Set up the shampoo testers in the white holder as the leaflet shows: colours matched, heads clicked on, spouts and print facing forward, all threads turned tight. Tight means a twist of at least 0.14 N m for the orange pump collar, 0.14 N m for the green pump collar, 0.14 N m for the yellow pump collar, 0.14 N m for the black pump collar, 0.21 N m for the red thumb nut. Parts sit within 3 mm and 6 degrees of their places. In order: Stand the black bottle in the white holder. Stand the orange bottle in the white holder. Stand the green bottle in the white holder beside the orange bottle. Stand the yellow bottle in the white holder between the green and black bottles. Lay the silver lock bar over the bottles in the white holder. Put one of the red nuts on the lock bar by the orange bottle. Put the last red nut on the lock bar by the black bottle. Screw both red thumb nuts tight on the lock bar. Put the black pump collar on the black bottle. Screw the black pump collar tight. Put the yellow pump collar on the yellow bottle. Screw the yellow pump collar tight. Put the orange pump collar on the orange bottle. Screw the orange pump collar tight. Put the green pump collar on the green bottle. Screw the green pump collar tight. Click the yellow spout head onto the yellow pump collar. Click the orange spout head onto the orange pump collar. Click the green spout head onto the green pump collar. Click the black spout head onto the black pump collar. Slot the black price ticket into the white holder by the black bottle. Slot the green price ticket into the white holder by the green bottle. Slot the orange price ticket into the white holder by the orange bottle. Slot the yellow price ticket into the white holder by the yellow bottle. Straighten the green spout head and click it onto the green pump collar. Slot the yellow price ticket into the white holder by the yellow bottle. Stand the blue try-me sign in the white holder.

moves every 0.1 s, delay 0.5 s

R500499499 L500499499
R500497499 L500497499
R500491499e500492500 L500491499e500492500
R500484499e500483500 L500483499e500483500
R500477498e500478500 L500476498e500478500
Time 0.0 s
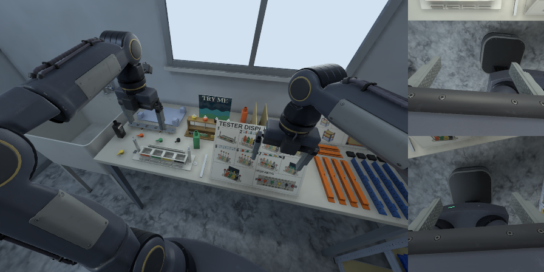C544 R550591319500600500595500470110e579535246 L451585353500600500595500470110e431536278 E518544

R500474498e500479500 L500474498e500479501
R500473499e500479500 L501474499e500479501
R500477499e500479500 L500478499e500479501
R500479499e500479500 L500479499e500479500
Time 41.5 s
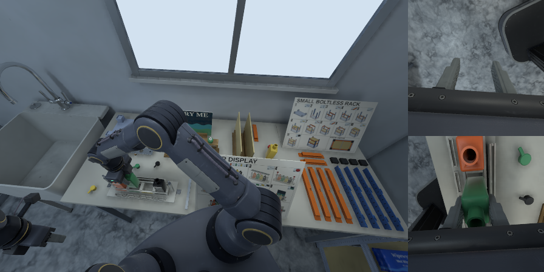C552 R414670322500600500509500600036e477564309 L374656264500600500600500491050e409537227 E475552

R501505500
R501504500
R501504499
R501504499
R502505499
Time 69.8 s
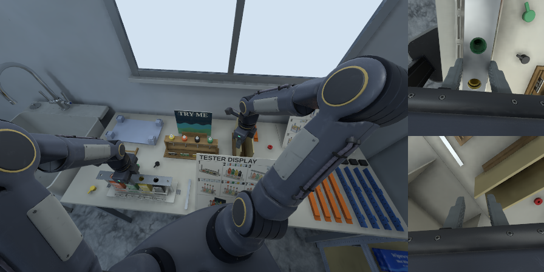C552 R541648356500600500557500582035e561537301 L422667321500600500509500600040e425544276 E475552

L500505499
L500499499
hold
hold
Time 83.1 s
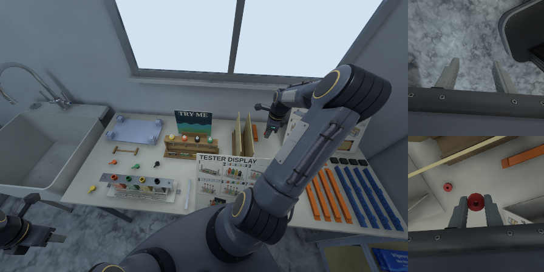C552 R573654376501600500533500595025e568545314 L374656264500600500600500491053e409536229 E475552

R445500487500494500500
R445501487500493500500
R445500487500493500500
R445500487500493501500
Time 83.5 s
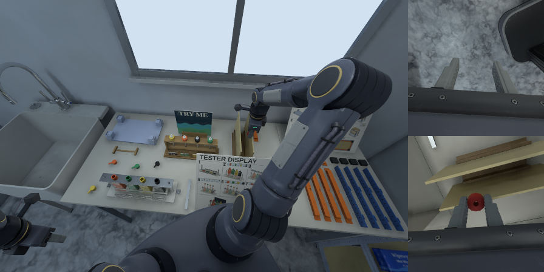C552 R550652372500600500522500598025e562543313 L374656264500600500600500491053e409536229 E475552

R444500487500493501500
R446501488500493500500e481506517
R445500488500493500500
R446500488500494500500
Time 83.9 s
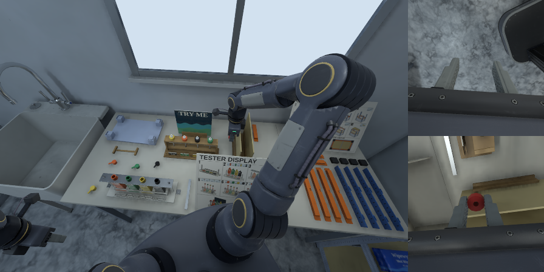C552 R527652366501600500513500599025e556542316 L374656264500600500600500491053e409536229 E475552

R446500488500494501500
R444501487500493501500
R446501488500493501500
R444500487500493500500
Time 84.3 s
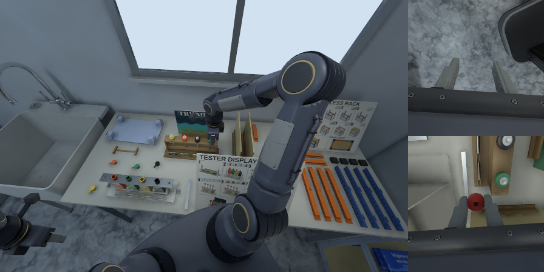C552 R503653361501600500502500600025e548545323 L374656264500600501600500491053e409536229 E475552

R445500487500493500500
R446501487500493501500
R447501486500493501500
R446501484500493500500
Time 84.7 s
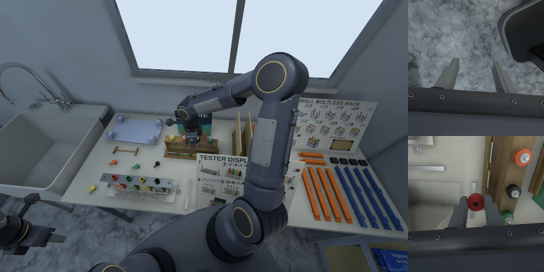C552 R480653356500600500493500600025e534548329 L374656264500600500600500491053e409536229 E475552

R446502483501493500500
R448503482501493501500
R448504481500493501500
R448504481500493501500
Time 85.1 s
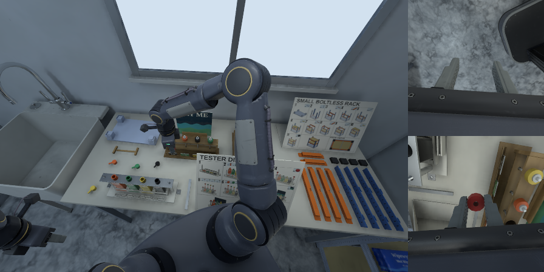C552 R457654351500600499483501599025e518554332 L374656264500600500600500491053e409536229 E475552

R447504480500493501500
R447504479500493501500
R449504480500493501500
R448504480501493500500
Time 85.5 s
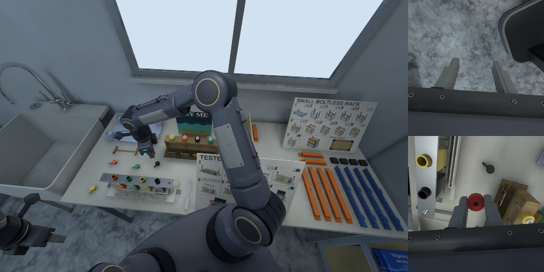C552 R434655344501600500473500596025e500561331 L374656264500600501600500491053e410536229 E475552

R449504481501493500500
R451504481500494501500
R459503484500495501500
R470501488501496501500
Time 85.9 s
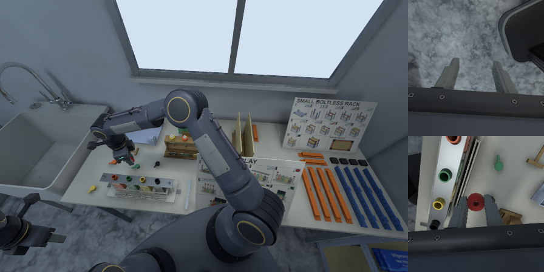C552 R412657335500600499463501593025e482572325 L374656264500600501600500491053e410536229 E475552

R484500493
R495499498500499501500
hold
hold
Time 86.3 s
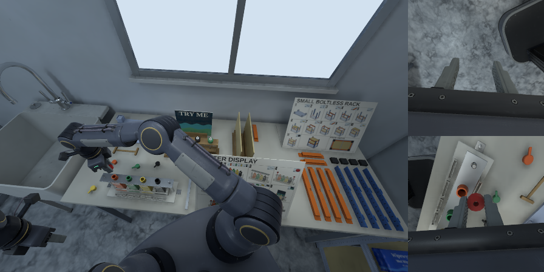C552 R391659327501600499455501589025e465589313 L375656264500600501600500491053e410536229 E475552

hold
hold
R503499500
hold
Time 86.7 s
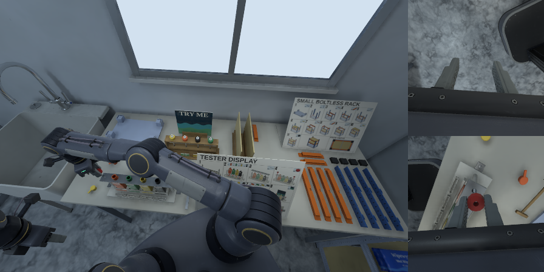C552 R384659325500600500452501587025e460596307 L375656264500600501600500491053e410536229 E475552

R503499500
hold
hold
hold
R502500499501500500500
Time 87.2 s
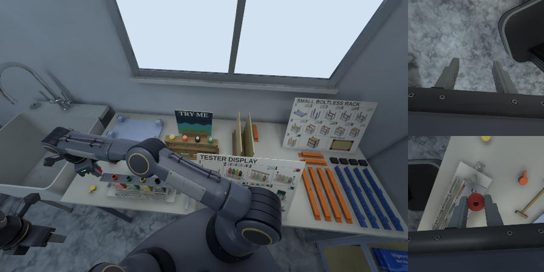C552 R384659325500600500452500587025e461595308 L375656264500600501600500491053e410536229 E475552

R503501499501500499500
R503503498
R502505498501500499500
R502505499501500499500
R502504499
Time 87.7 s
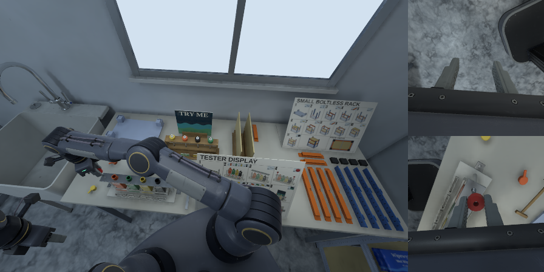C552 R384660325500600500452500588025e461595308 L375656264500600501600500491053e410536229 E475552

R502504499
R502505499
R502505499
R502505499
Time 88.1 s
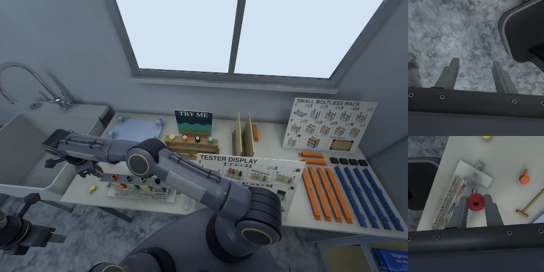C552 R385662325502600501452500588025e460597307 L375656264500600501600500491053e410536229 E475552

R502505500
R502505500
R501504500
R501504499
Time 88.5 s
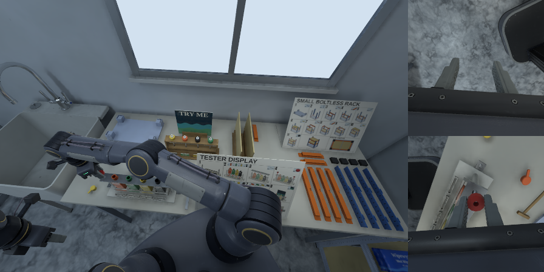C552 R385664325502600501452500588025e460598307 L375656264500600501600500491053e410536229 E475552

R502499499
hold
hold
hold
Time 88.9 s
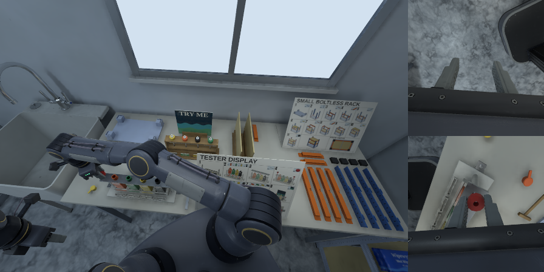C552 R385666325502600501452500588025e460598307 L375656264500600501600500491053e410536229 E475552

hold
hold
hold
R501500500
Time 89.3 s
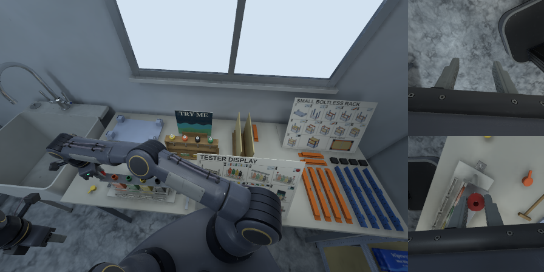C552 R385666325502600501452500588025e460598308 L375656264500600501600500491053e410536229 E475552

R501502500
R502503499
R502499500
R502499499
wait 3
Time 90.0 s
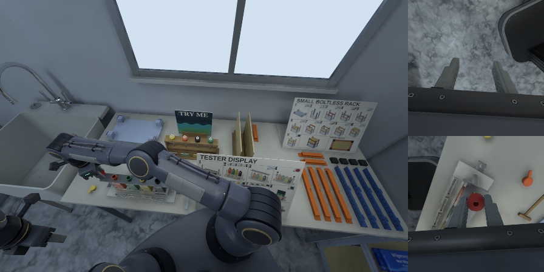C552 R385666325502600501452500588025e460598308 L374656264500600501600500491053e410536229 E475552

hold
hold
R501500500
R501502500
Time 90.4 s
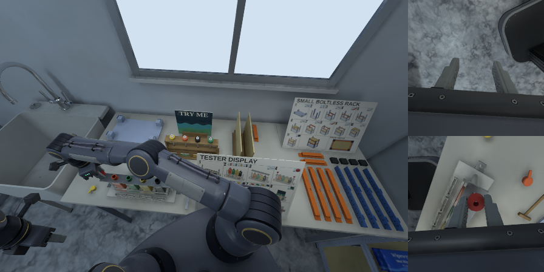C552 R385666325502600501452500588025e460598307 L375656264500600501600500491053e410536229 E475552

R502503499
R502504499
hold
R502503499
hold
R501503500
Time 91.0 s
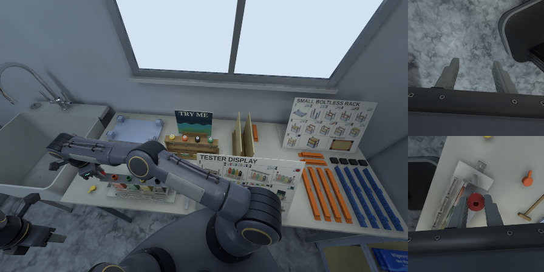C552 R385666325502600501452500588025e460598307 L374656264500600501600500491053e410536229 E475552

R502503500
R503503499
hold
hold
R503503498
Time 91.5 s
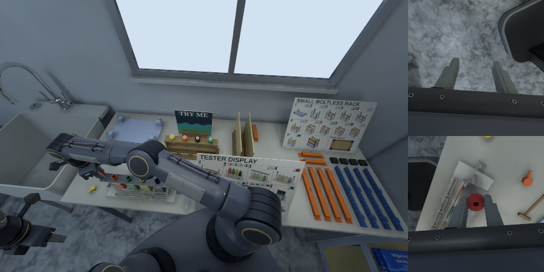C552 R385666325502600501452500588025e460599307 L374656264500600501600500491053e410536229 E475552

hold
R502504497
R501504498
hold
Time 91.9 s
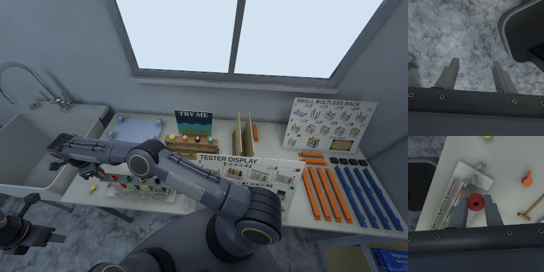C552 R385666325502600501452500588025e460598308 L374656264500600501600500491053e410536229 E475552

R501503499
R500503499
R500503500
R502503500
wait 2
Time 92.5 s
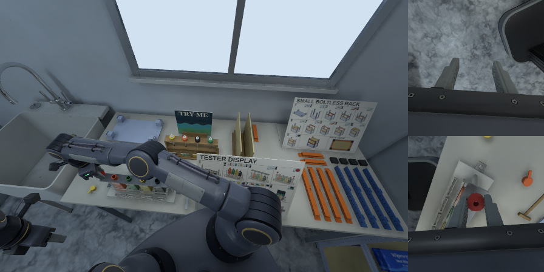C552 R385666325502600501452500588025e459599307 L374656264500600501600500491053e409536229 E475552

R502501500
R502502500
R502503500
R502503500
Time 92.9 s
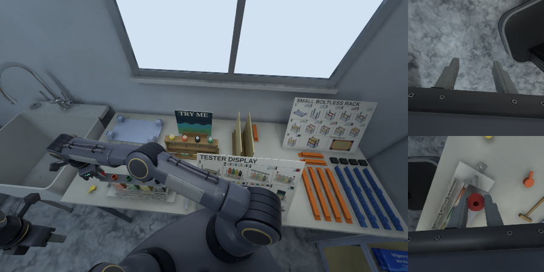C552 R385667325502600501452500587025e460599307 L374656264500600501600500491053e410536229 E475552

R502504500
R502503500
R502504500500500500500
hold
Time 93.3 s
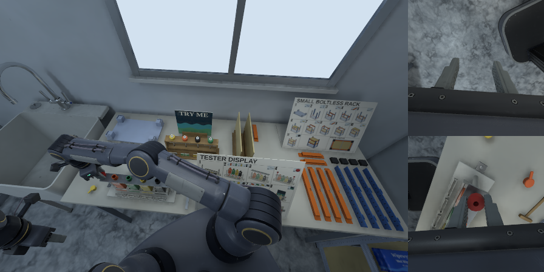C552 R385668325502600501452500588025e460599308 L375656264500600501600500491053e410536229 E475552

R502505499
R502505499499500500500
R502504499
hold
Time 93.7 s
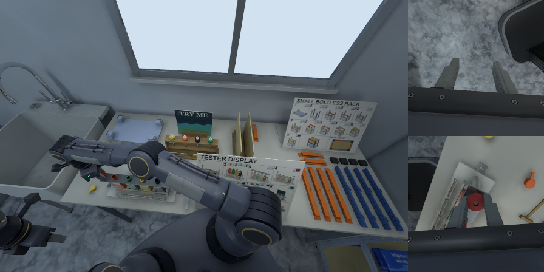C552 R385668325502600501452500588025e460599308 L374656264500600501600500491053e410536229 E475552

R502503498500500499500
R501499500500500500500
hold
hold
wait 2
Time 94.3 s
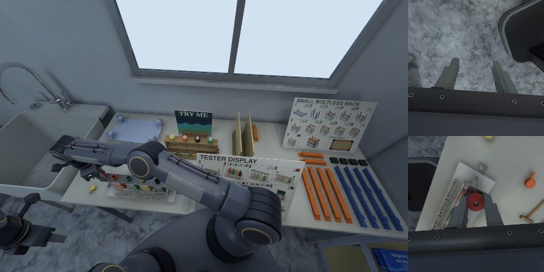C552 R385668325502600501452500588025e459600308 L374656264500600501600500491053e409536229 E475552

R501499500500500501515
hold
hold
R501499499500500500500
hold
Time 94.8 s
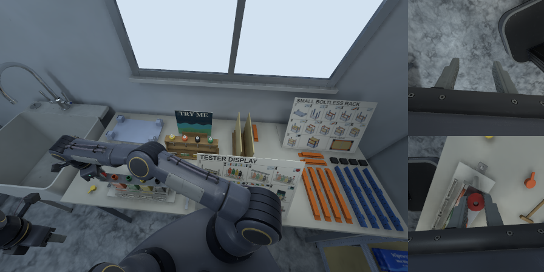C552 R385668325502600501452501588025e460600307 L374656264500600501600500491053e410536229 E475552

hold
hold
R502499500
hold
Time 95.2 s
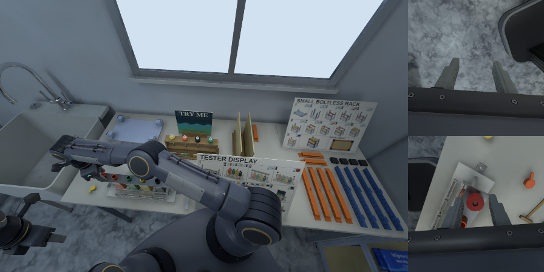C552 R385668325502600501452500588040e460599308 L375656264500600500600500491053e410536229 E475552

hold
R502498499
R502492499
R504485500500501500497
R515483501500505500500
R527484503500510500500
R535485505500513500500
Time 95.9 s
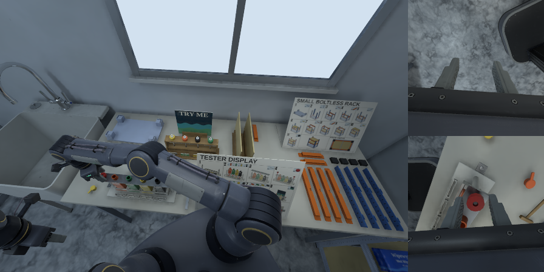C552 R385668324502600501452501588040e460599307 L375656264500600501600500491053e410536229 E475552

R541484505500516500500
R549482506500519499500
R554481507500520499500
R556481507500521499500
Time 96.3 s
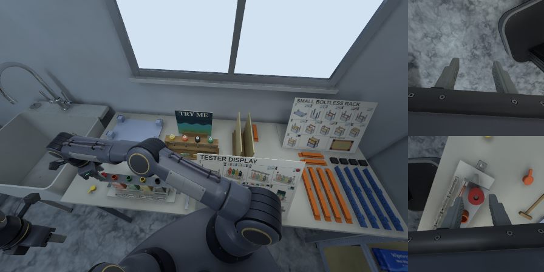C552 R389663325502600501456500590037e465588313 L375656264500600501600500491053e410536229 E475552

R554482506499520498500
R554481506499520498500
R553481507499521499500
R555481507500521499500
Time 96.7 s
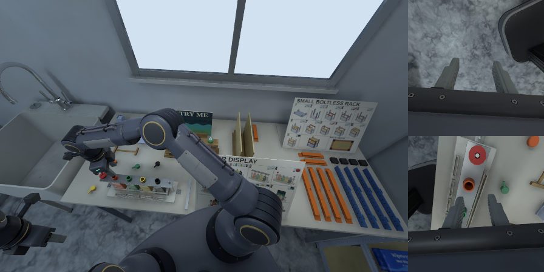C552 R406657328503600501479500598037e481569320 L375656264500600501600500491053e410536229 E475552

R555481507500521498500
R553482507499520498500
R554481507499521499500
R553481507499520499500
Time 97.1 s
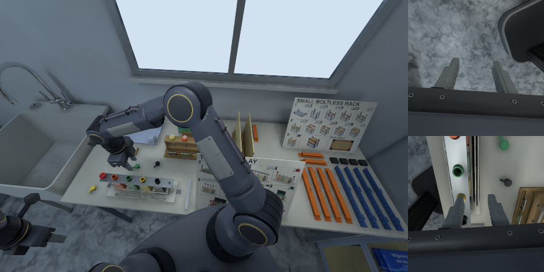C552 R428649331504600499509500600037e498554321 L374656264500600501600500491053e410536229 E475552

R553481506499520499500
R554482507499521498500
R555484507499521499500
R555487507499520499500
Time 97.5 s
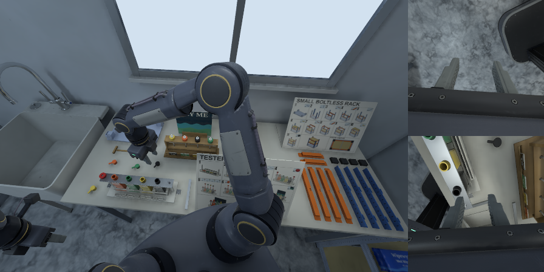C552 R450641334505600497539501592037e517543318 L374656264500600501600500491053e409536229 E475552

R556490507499520499500
R555492507499519498500
R555495507499518499500
R556497508500518499500
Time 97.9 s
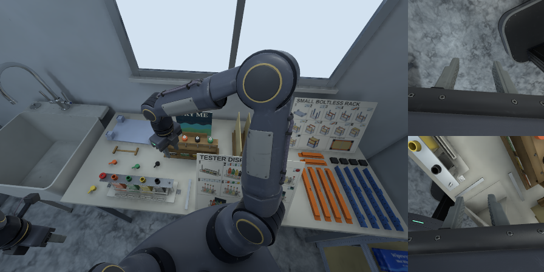C552 R472634337505600495565501576037e534537311 L374656264500600501600500491053e409536229 E475552

R556498507500518499500
R556498507499519499500
R556498507499519499500
R555498508499518499500
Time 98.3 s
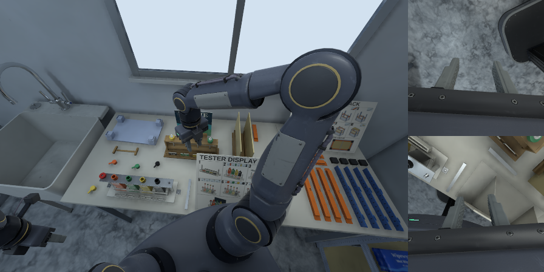C552 R495630341504600493583501555037e549534302 L374656264500600501600500491053e409536229 E475552

R556498507499518499500
R555499507500518500500
R556499507500518500500
R554499507499518499500
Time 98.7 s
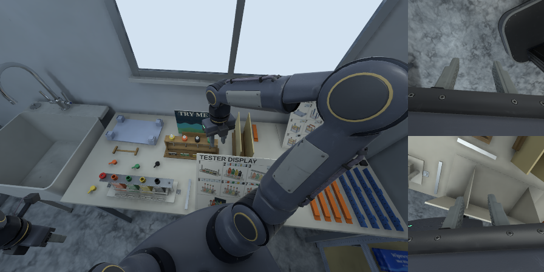C552 R518629344502600491595501530037e558533293 L374656264500600501600500491053e409536229 E475552

R556498508499519499500
R554500508499518499500
R554506507499519500500
R550515507499519500500
